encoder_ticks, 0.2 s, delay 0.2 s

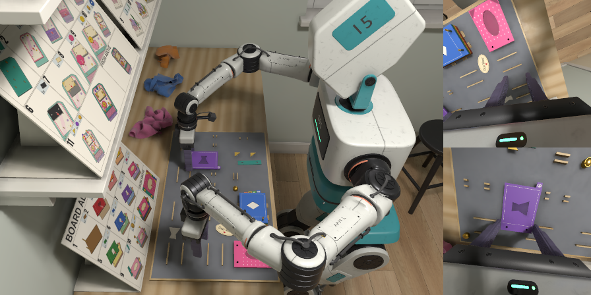R joints 91 24 -99 74 93 -82 49, 550 -139 829, 0 0 -100, -1 100 0, 89. L joints 104 48 -106 96 99 -84 32, 484 257 889, -1 -1 -100, 25 97 -1, 48. Torso joints 304. Base. Camera 417 828 1863, 1 -70 -71, -100 -2 1
3083,2326,918,2892,3107,1119,2606,89,3236,2598,840,3145,3179,1095,2408,48,304,0,0,2048

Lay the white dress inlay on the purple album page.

3083,2325,918,2891,3107,1119,2606,76,3221,2592,838,3078,3173,1099,2470,48,304,0,0,2048
